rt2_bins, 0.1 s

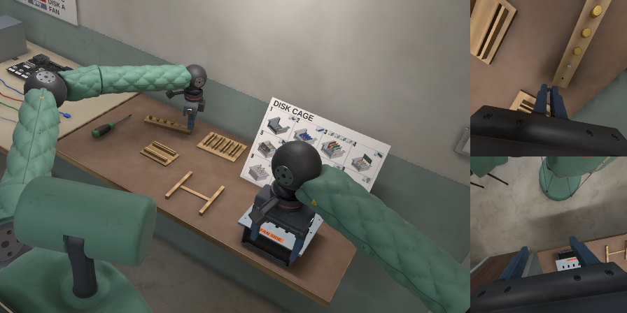R 361 -212 342, 0 0 -100, -4 100 0, 80. L 917 415 53, 0 -1 -100, 90 45 0, 8. Base. Camera -243 -411 1034, 70 37 -61, 55 -82 13

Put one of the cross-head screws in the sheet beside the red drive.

0 128 128 128 128 128 128 70 118 108 131 129 127 149 255 128 128 128
